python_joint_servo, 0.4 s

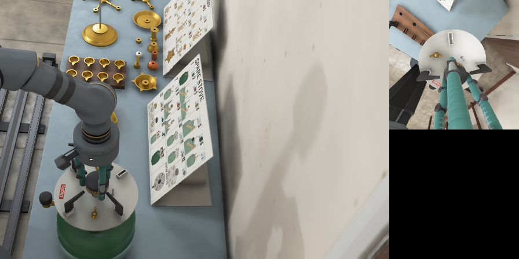R joints 47 -57 20 106 -17 62 -89, 506 -56 303, 1 0 -100, 99 -14 1, 55. Torso joints 832. Camera 568 -783 1391, 13 64 -76, 99 -3 15
arm.servo_j([0.821, -0.991, 0.349, 1.853, -0.291, 1.088, -1.556])
arm.gripper.move(0.055)
torso.move(0.832)

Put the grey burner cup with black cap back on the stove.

arm.servo_j([0.880, -1.065, 0.400, 1.841, -0.277, 1.040, -1.526])
arm.gripper.move(0.046)
